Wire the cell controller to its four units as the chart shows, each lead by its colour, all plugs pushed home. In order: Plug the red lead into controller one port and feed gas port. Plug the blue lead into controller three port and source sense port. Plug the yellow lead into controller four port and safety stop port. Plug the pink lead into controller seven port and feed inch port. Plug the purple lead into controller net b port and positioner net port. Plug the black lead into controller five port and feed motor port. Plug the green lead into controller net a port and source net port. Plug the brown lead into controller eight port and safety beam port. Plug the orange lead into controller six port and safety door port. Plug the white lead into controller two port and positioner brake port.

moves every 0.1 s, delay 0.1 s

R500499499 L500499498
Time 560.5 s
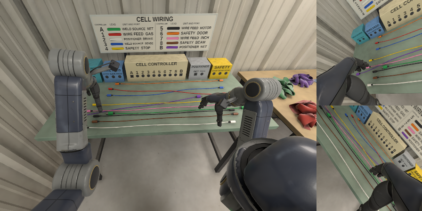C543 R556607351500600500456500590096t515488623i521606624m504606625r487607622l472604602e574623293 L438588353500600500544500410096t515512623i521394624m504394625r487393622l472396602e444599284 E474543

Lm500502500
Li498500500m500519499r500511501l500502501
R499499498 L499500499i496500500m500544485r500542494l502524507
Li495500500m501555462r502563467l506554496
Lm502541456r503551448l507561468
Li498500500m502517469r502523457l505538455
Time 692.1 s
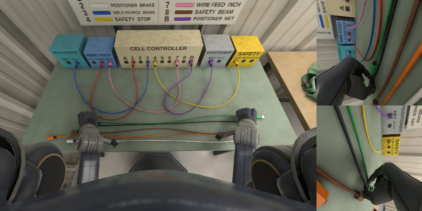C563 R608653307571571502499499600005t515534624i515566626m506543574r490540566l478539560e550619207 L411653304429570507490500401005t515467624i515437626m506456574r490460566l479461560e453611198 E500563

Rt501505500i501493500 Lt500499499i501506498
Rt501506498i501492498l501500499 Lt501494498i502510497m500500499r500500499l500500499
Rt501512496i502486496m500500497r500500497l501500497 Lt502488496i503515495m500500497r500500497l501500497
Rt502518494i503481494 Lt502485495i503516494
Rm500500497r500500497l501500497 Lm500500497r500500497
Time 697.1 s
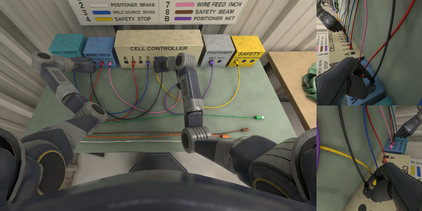C563 R505642383512569571402517499001t516537625i515562627m507545564r490543557l478541552e534622277 L406642382487569571401483499003t516466624i515440626m507455564r490457557l478459552e437613295 E500563

hold
hold
R503499502498498500500t501514495i502486496 L501499502498502500500t500489497i502512496
R504498505497496500500t501517494i503484495r500501499 L501499504497503500500t500487496i502514495r500499500
R503498505498497500500m500500499r500501498l500501499 L501498505498503500500t501486496m500500499r500499499l501500499
R502498504498498500500i503483494 L501498503498503500500i502514495
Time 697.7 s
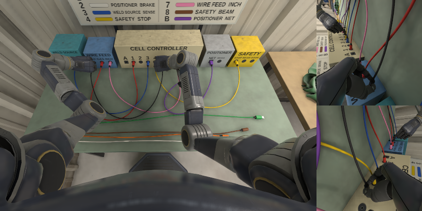C563 R506642384510571570402517496001t516538625i515562627m507545565r490542558l479541552e534621280 L406642384489571569401483502002t515465624i516441626m507455565r490458558l478459552e436611297 E500563

R501498502m500500498 L500498503m500500498l500500499
R501499502 L501499503
R502500503 L501498503
R502499504 L501498503
R501499504 L501499503
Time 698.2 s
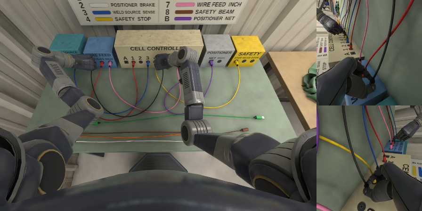C563 R506642386509572568402517494000t516538625i516562626m507545563r490543557l478542551e534619283 L406642386491572568402483505002t516465624i516441626m507455563r490457557l478459551e434609299 E500563

R501499504t501518493i503482494 L501499504t500485495i503515495r499500499
R502499505t501521492i503479493 L501499505t500482493i503518493
R502499506t501523491i504476491 L501499506t500479492i504521492
R501500507t501526489i504473489 L501499506t500477490i504524490
R501500507t501528487i502471487 L501499507t500475489i504526488
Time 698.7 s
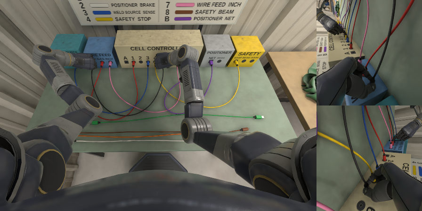C563 R506641389508573568402517494000t517538625i519562627m507545563r490543557l478542551e534618286 L406642388491573568402483505001t517464624i517441626m507455563r490457556l478459551e433608301 E500563

R501501507t500531486i499469485 L501500508t500473488i503529486
R502500509501500500500 L500500509
hold
Rt501530486
hold
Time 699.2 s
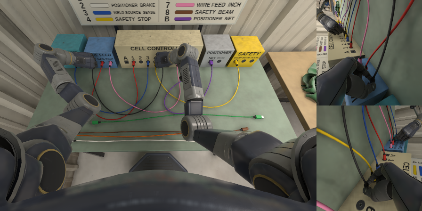C563 R506642390508573568402518493000t517539625i516562626m507545563r490543557l478542551e533617288 L406642390491573568402483505001t518464624i516441626m507455563r489457556l478459551e432606303 E500563

hold
R502500502t500516494i502483494 L501499502t499486495i502515495
R501500499500500500500t499500500i500499500 L501499500500500500500t500501500i500501500
Rt500498500i500501500 Lt500501500i500499500
R501498498t500497500i500502500 L501497499t500502500i500497500
R501487490t500497500i500503500 L501487490501499500500t500503500i500496500e507503499
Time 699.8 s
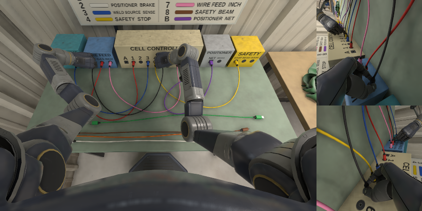C563 R506642389508573568402518493002t516537625i516564627m507545563r490543557l478542551e534618286 L406642389491573568402483505003t518466624i515440626m507455563r489457556l478459551e433607302 E500563

R501475479501502500500t500491500i500506499m500500502r500499502l500499501 L502476479501498500500t499506500i499494499m500500502r500501502l500500501
R504472469500507500500t499492500i499504499m500499506r500498504l500500503 L504472469500493500500t498505500i499496499m500503504r501503503l501502503
R510475466500513500500i499500499m499500507r500499503l500498505 L506474464499487499500m500501507r500502506l501502505
R525484471500516501500m499500506r500497504l500499503e502512477 L510484467500485498500t498501500m500500504r500501504l501501503
R540493478500518502500i500497500m500500506r500499505l501498504e506511478 L514493472501485497500m500500503r500500503l500500502
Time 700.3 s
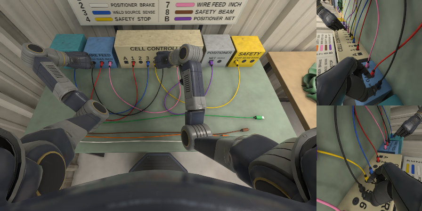C563 R508631377515572567402517503013t516528625i515569626m507544568r490541560l478541554e534622278 L407631377484573567402484494011t516472624i515434625m507457567r490460559l478460554e440613296 E500563

R549498483500519502500m500499504e510510480 L515498475501486497500i500501500m499500502r500500502l500500502
R552500485500519502500m500500503r500501503l501499503 L515500475501487497500r500500502
R552500485500518502500 L515500476501487497500m500500502r500500502
R552500485501518501500r500500501 L515500476502487497500m500500502r500500502l501500502
R552500486501518501500l500500501 L514501477502488497500m500500502r500500502
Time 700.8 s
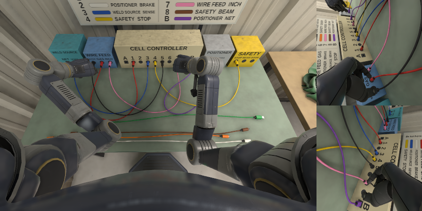C563 R534629367534573559408513537012t516528625i515566626m506544574r490540565l479539559e539627267 L414629362471573562406489468012t515472624i515434625m506457570r490460564l478461557e450624280 E500563

R552500486501518501500 L514502477502488497500m500500502r500500502
R552501487501517501500 L514502478502488497500m500500502l500500501
R552502487501517501500 L514501478503488498500m500499502
R552501487501517501500 L515501478503488498500
R552501486501517501500 L515502478503488498500
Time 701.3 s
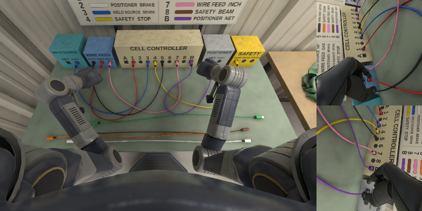C563 R564629360550573546425510565012t516528625i515566626m506544574r490540566l479539560e544630260 L421630350460572557416496446011t515472624i515434625m506457573r490460566l479461559e452631255 E500563

R551501486502517501500 L514502478502488498500
R551502485502517501500 L515502478502488498500
R551502484501517501500e499499503 L516503478503487499500
R550503483501516500500e498499505 L516503477503486499500
R549503482502515500500 L517503477502486499500
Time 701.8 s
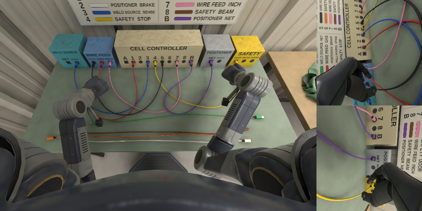C563 R593631351561574530450506586012t516528625i515566626m506544574r490540566l479539560e545630260 L429631338449571549431501427012t515472624i515434625m506457574r490460566l479461559e440628228 E500563

R550503480502516500500 L518504477502485499500
R549503477502515499500 L518504477501484499500
R547504475502514499500 L518504477501483500500
R544506472502513499500 L519505477500482500500e493500503
R541506470501511499500 L520506477499481500500
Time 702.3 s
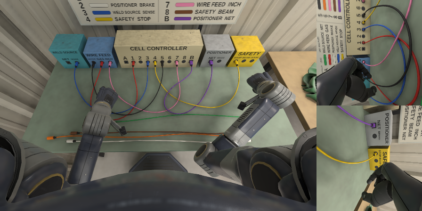C563 R621633339567573514477503597012t516528625i515566626m506544574r490540566l479539560e546630262 L438633325438570535455504411012t515472624i515434625m506457574r490460566l479461559e434623216 E500563

R538507468501510499500 L519506478499481501500
R536507467501509498500 L519506479498481501500
R534507467501508498500 L519506480498481500500
R532506469501508499500 L518506481498482500500
R527505474501507499500 L514505484497485500500
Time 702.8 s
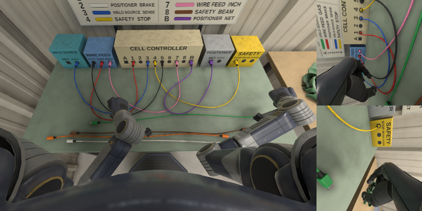C563 R642637321570572502495501600012t516528625i515566626m506544574r490540566l479539560e549630262 L449637312430571510489503401012t515472624i515434625m506457574r490460566l479461559e434627226 E500563

R519504480501505499500 L510503487498488500500
R510501488 L505502493499493500500
L501501497
R499499499
hold
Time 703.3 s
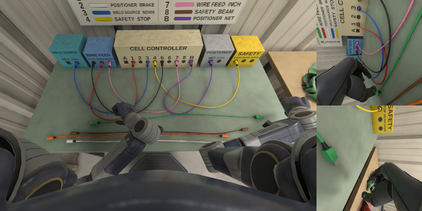C563 R651639312571571498503500600012t516528625i515566626m506544574r490540566l479539560e550629264 L454639306429570496506501400012t515472624i515434625m506457574r490460566l479461559e437629235 E500563

hold
hold
L499500499
R498499499 L498500499
hold
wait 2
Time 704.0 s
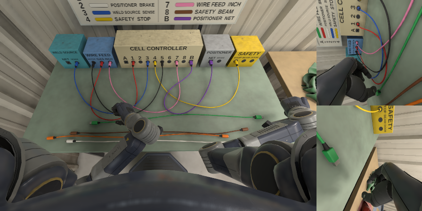C563 R651639312571571498503500600012t516528625i515566626m506544574r490540566l479539560e550629264 L454639306429571496506501400012t515472624i515434625m506457574r490460566l479461559e437629235 E500563

B500504500
B499516501
B498531502
R494495499 B498544502
B498550502
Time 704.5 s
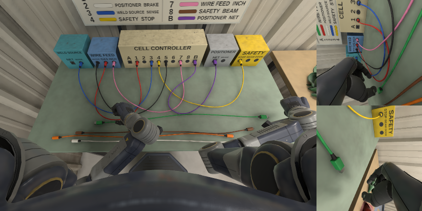C563 R649640312570571498503500600012t516528625i515566626m506544574r490540566l479539560e550629263 L452638306429570496506501400012t515472624i515434625m506457574r490460566l479461559e437629234 E500563

B497548502
B497539502
B499526501
hold
hold
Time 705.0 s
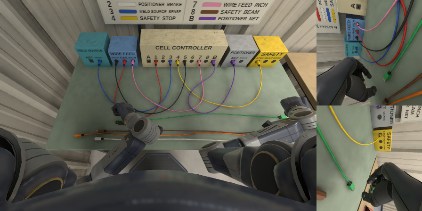C563 R652638313571570498503500600012t516528625i515566626m506544574r490540566l479539560e553629264 L455639306430571496506501400012t515472624i515434625m506457574r490460566l479461559e440629235 E500563

hold
hold
hold
hold
hold
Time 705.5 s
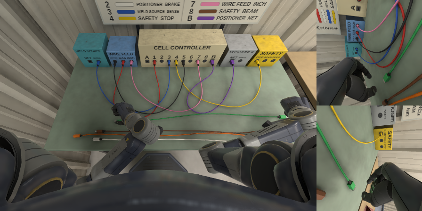C563 R651639312571571498503500600012t516528625i515566626m506544574r490540566l479539560e550629264 L454639306429571496506501400012t515472624i515434625m506457574r490460566l479461559e437629235 E500563

hold
hold
L500500499
R499502499 L499503499
R500512499 L500513501
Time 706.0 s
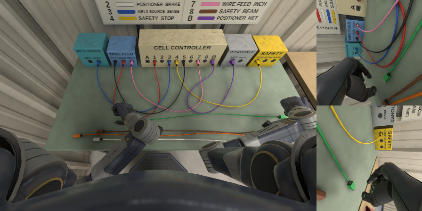C563 R651639313571571498503500600012t516528625i515566626m506544574r490540566l479539560e550629264 L454639306429571496506501400012t515472624i515434625m506457574r490460566l479461559e437629235 E500563

R501522498500501500500 L501523503500501500500
R502524498 L501526503
R501522499 L501523501
R499518499 L500518499500500499500
R499513499 L499513499
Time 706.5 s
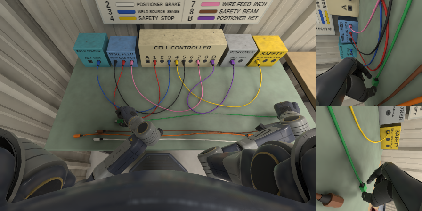C563 R652651312570571497504500600012t516528625i515566626m506544574r490540566l479539560e549630259 L454651308429570496505500400012t515472624i515434625m506457574r490460566l479461559e436629232 E500563

R499506499 L499507499
hold
Rt501500499 L500502499
Rt501507500i501493500 Lt501496500i501505500
Rt501506500
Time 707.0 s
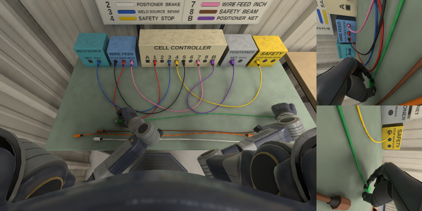C563 R652653313571570497504500600012t514528624i515566626m506544574r490540566l479539560e549631257 L455653308429571497506501400012t514472624i515434625m506457574r490460566l479461559e436628231 E500563

Ri501492499 Lt501495500
Rt500506500i501491499 Lt501496500i501507500
Ri501491499 Lt501496500
Rt501504498i501494498 Lt501496500i501508499
Rt502509496i502489496m500500498r500501498l500501498 Lt500496500i501510499
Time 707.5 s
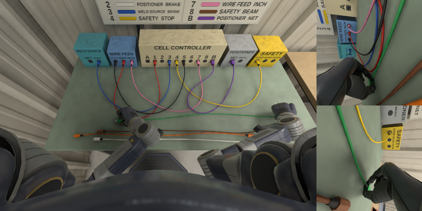C563 R652652313571570498504499600004t514534626i515561627m506544574r490540566l479539560e549631257 L455653308429571497505501400005t515466624i515437627m506457574r490460566l479461559e436628231 E500563

Rt502514495i503484494m500500497r500500497l501500497 Lt500498499i501508498
Rm500500497l501500497 Lt501493498i502513496m500500498r500500498l500500499
Rm500500497r500500497l501501497 Lt502488496i503517494m500500497r500500497l501500497
Rm500500497r500500497l501500497 Lt502487496i503518494m500500497
Rm500500497r500500497l500500498 Lt502486496i503518494m500500497r500500497l501499497
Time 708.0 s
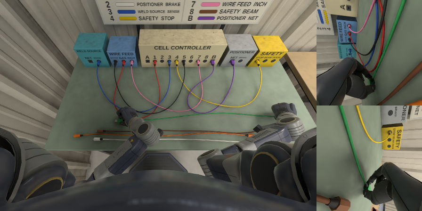C563 R652653313571570498504499600003t515535624i515561626m506544570r490540562l479540556e549631257 L455653308429571497505501400002t515465624i515439627m506456572r490460564l479461558e436628231 E500563

Rm500500497r500500497l500500498 Lm500500497r500500497
Lm500500497l500500498
Rm500500497r500501498l500501498 Lm500500497r500500497l500500498
R499499498t501516494i503480492m500500497 L500499498t502484494i504522492m500500497l500500498
R497486498t503525489i506472487m500500497r499501499 L502486498t503475489i506531486m500500497r500499497l500499498
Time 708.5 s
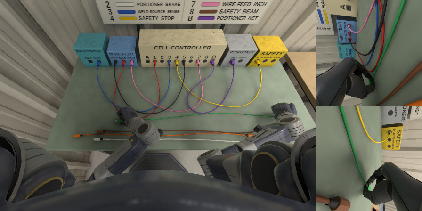C563 R652652313571570498504499600003t515535624i515561626m506544566r491541558l479540553e549631257 L455653308429571497505501400002t515465624i515439627m507456567r490460560l479460554e436628231 E500563

R495471495500500500500t503527489i506471487r499501499l500501499 L504472496500501500500t503473488i506531485m500500497l500499498
R493467483501497500500t502519493i504479492m500501498 L506469485501504500500t503480492i504523491m500500497r500499498l500499498
R490472470502494500500t501512496i502486495r500501499l500501499 L505473475500508499500t502487496i503516495m500499498r500499498
R481478466502490499500t501514496i502485495r500501499 L502478474499513499500t502484495i501518493m500499498l500499499
R470482472502487499500t502517494i503482493 L497483481499515500500t504482493i499522491r499499499
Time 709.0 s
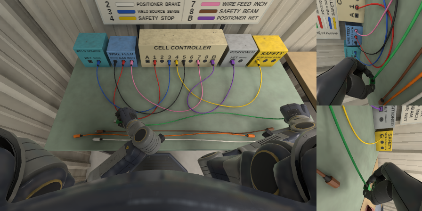C563 R647639304571570503497498600003t515534624i516560626m506545563r490542557l478542551e548631255 L457639301430572503496501400002t514465624i520440627m507455563r490459557l478459551e434628230 E500563

R459485489502485499500t503520493i504480492r500501499 L491486498498514501500t505478492i502524490r499498499
R453487506501484499500t503523491i504477490 L486487513498513501500t504486495i500515494
R451489516501485499500t503526489i503474488 L485487521499512501500t505485495i500517494
R451490519502485499500t504528488i503472487 L485488524499511502500t504482494i503519493
R452490520502486499500 L486489524499510502500t504479492i504522492
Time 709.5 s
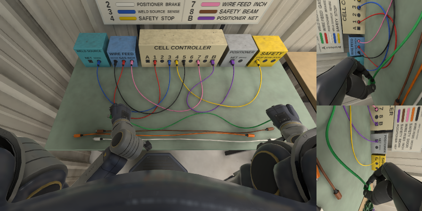C563 R624632305569568525470496595003t514535624i516559626m507545563r490543556l478542551e543629231 L452632306432571519471497404003t516466624i516440626m507455562r490457556l478458551e428624221 E500563

R452489521502486499500 L486489525499510501500t503476490i505524490
R453490521502486499500t505524491i503476490 L485489526499510501500t503473489i504527488
R453490522502486499500t504516495i501484494 L485489526500510502500t503471487i504529486
R453490522501486500500t504513496i500487495 L485489525500510502500i506529486
R454491522501487500500 L485490525500510502500
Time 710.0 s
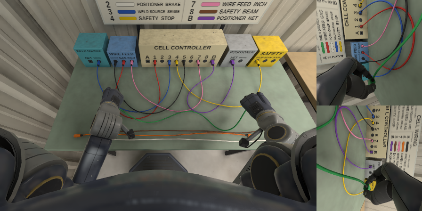C563 R597626318561565545445494583003t514534624i517559626m507545563r490543556l478542551e543624218 L444626321434569530453494412002t516465624i517441626m507455562r490457556l478458551e434626223 E500563

R454492522502487499500 L484491525500511502500t503472488
R453493522502487500500 L484493524500511501500
R453494522501487500500 L483494524500511501500
R453495522501487500500 L483495523500511501500
R453496522500487500500 L483496522500511500500
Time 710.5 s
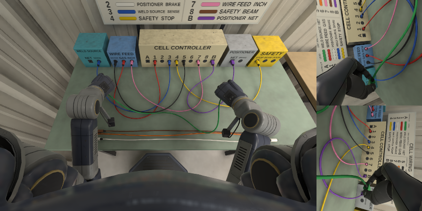C563 R571622331549564560426493567004t515534624i516560626m507545563r490543556l478542551e549626220 L435621335440567543437492423002t516465624i516441626m507455562r490457556l478458551e443630234 E500563

R452498521500487500500 L482498521500511500500
R452500520500487500500 L481500521500512500500
R452500520500488500500 L481501520500512500500
R452502520499488500500i502487496 L480502519501512500500t503476490i505525489
R452504520498488500500t502515495i502486495 L479504518501512499500t502479492i504522491
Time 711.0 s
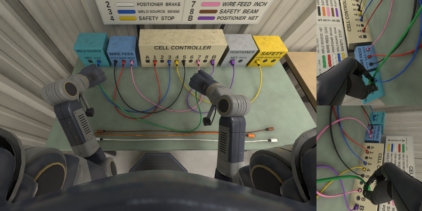C563 R543622344534564569413494548004t515534624i516560626m507545563r490543556l478542551e553630233 L425621348451568555421492439002t516465624i516441626m507455562r490457556l478458551e448631250 E500563

R452505520498488500500 L479506517500513498500t501486495i502514495
R452506519498488500500t503518494i503483494 L479507516500513498500
R453507519499489499500t503521492i504480492 L478508516500513498500t501485495i503516494
R454508519499489499500t503523491i504477491 L478509516500513498500t501486496i503515495
R454509519498489500500t504526489i504475489 L479509516500513498500
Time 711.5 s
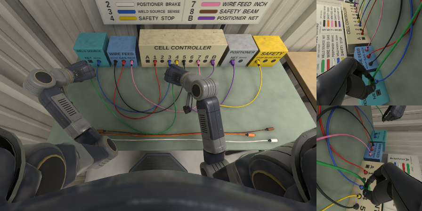C563 R516626355519566572404497528003t516535624i517560626m507545563r490543556l478542551e550631250 L414625358468569565408495460003t516466624i516440626m507455562r490457556l478458551e447628268 E500563

R455509519498489500500t504528488i502472487 L479509516500512498500
R457510520498490499500 L480510516500512499500
R459511520498490499500t506528488 L481512517500513499500
R462513521498490500500 L482514519499512498500
R469516523499492500500 L485516520499512498500t502484494i502516494
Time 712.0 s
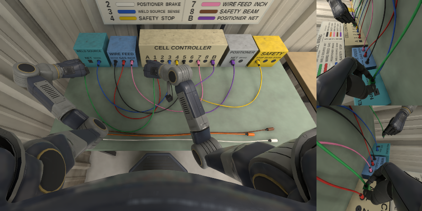C563 R491632367506570571400500509003t515535624i516559626m507545563r490543556l478542551e544628267 L403632368488570570401499484003t516466625i517440626m507455562r490457556l478458551e437621284 E500563

R482520526499494500500 L491520523499511499500t502481493i502519493
R494522527499496501500 L497522526500509500500t502478492i503522492
R501515527e493491517 L500515526500505501500t503476491i504524490
R503506523501499501500 L501505521t503474489i504527488
R502501512 L501500511t504472488i504530486
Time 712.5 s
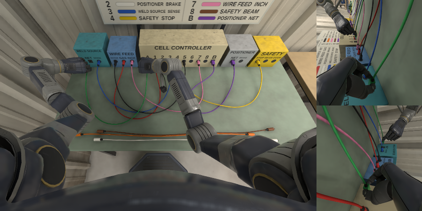C563 R484642382501571570400500501003t516535624i516559626m507545563r490543556l478542551e539623279 L400642382500571571400500500002t515465624i515440626m507455562r490457556l478458551e426611295 E500563

Rt504524490i504477490 L501499502500500500500t503475490i505526489
Rt502516494i502485494 Lt502484494i503518493
Rt502513496i502487496 Lt502486495i503515495
Rt501513496
Li502515495
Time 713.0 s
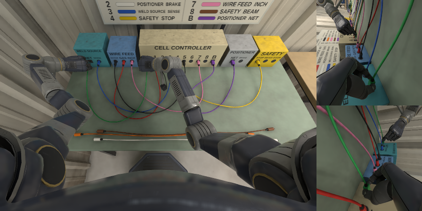C563 R484642384500571571400500500003t517534624i515560626m507545563r490543556l478542551e539622281 L400642384500571571400500500003t516466624i516440626m507455562r490457556l478458551e425609297 E500563

R502500499 L502499499
L503498499
R502499499
hold
hold
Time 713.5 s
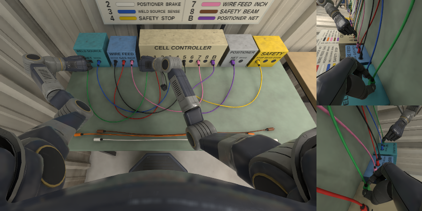C563 R484642384500571571400500500004t517534624i515560626m507545562r490543556l478542551e539622281 L401642384500571570400500500003t516466624i515440626m507455562r490457556l478458551e425609296 E500563

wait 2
R501499501500499500500t500512496i502488496 L500499501500501500500t501487496i502513496
R501498502500498500500t500511497i502489497 L500499502500502500500t501488496i502512496
R500498503500498499500t500510497i502490497 L500499502499502500500t501489497i502511497
R500499503500498499500t500509497 L501499502499502500500t501490497
R501499502500498499500i501490497 L501499502500502500500i502511497
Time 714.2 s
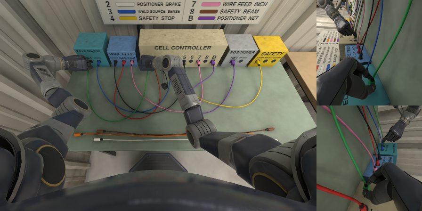C563 R484642385499571571400501498004t516534624i516560626m507545562r490543556l478542551e539621283 L400642385502571570400500502003t516466624i516440626m507455562r490457556l478458551e423607298 E500563

R501499501500498500500t500508498i501491497 L501498501500502500500t500491497m500500501
R501498502m500500501 L501498501i501510497r500500501
R501499502r500500501 L501499502
R501499502m500499501 L501499502l501501501
R501499502 L501499502
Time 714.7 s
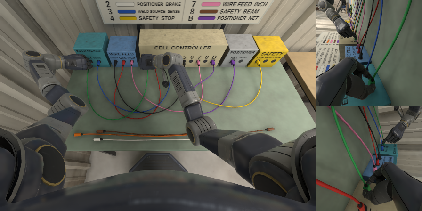C563 R484642387498571571400501495004t516533625i516560626m507545563r490543556l478542551e539620285 L400642387504572569400501505003t515466624i516440627m507455563r490457556l478458551e422604299 E500563

R501499502 L501498502
R501499503 L501498502
R501499503 L501499503
R501499503500500500500t500510497i501491497 L501499503t501490497i502511496m500500501
R501499503t499512496i501489496 L501499503t501488497i502513496
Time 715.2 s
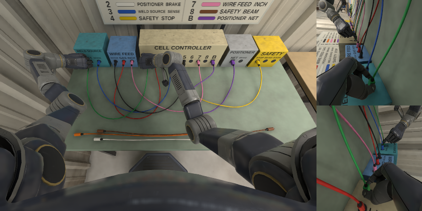C563 R484642388498571570400501495004t516533625i516560626m507544564r490543557l478542551e538619287 L400642389504572569400501505003t515466624i515440627m507455563r490457557l479459552e421603301 E500563

Rt500514496i502488496r500500499 L501499502t501486496i502514495m499500500r500500499l500499499
Rt499514495i502486495m500501499 Lt500485495i502515495m500500499
Rt500516495i503484495 Lt501484494i503517494
Rt499516494i503484494 Lt501483494i503518494
Rt500520492i504480492 Lt501480493i504522492
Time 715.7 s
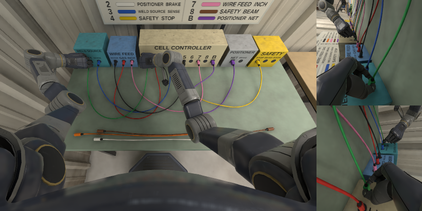C563 R484642389498571570400501495003t517534624i516560626m507545563r490543556l478542551e538618287 L400642389504572569400501505003t516465624i515440626m507455563r490457556l478458551e421602301 E500563

Rt501530486i505470485m500499501 Lt503469486i506532485m500500501l500501501
R501500501t502535483i506466482 L501499501t504465482i507536480
R501500502i505465481 L501499502t503464482i506537480m499500500
R501499504m500500499 L501499504m500500499l501500500
R502499505m500501499 L501499506t503465482
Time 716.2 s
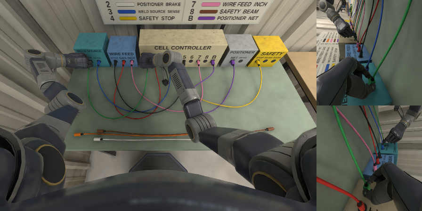C563 R484642389498571570400501495002t516535624i516559625m507544563r490543556l478542551e538618288 L400642389504572569400501505002t516465624i516441626m507455564r490457556l478459551e420602301 E500563

R502499506 L501499506
R502499507 L501499507
R502499508 L500499508
R502499509 L500499509
R503499509 L501499509
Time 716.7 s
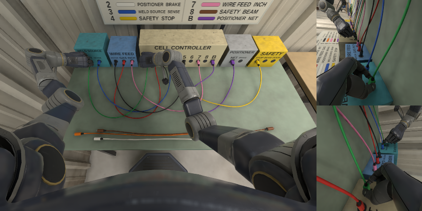C563 R484642391497571570400501495002t517535624i516559626m507545562r490543556l478542551e538617290 L400642392504572569400501505001t517464624i516440626m507455563r490457556l478459551e419600303 E500563

R503499508 L501499509
R503499509 L501499510
R503499510 Lt502466483i507538479
R503499511 L501500510
hold
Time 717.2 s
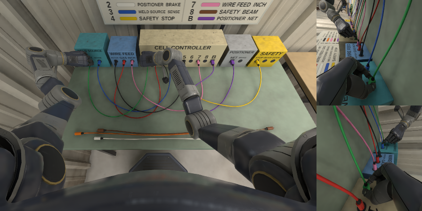C563 R484642393497572570400502495002t518535624i516559626m507545562r490543556l478542551e538616292 L400642393505573569400501506001t518464624i516440626m507455563r490457556l478459551e418598305 E500563

R503500511
hold
hold
hold
R502500505501500500500t501518493i503481492 L501500505t501482493i503521492
R501500500500500500500t500501500i500499500 L502499500500500500500t499500500i500501500
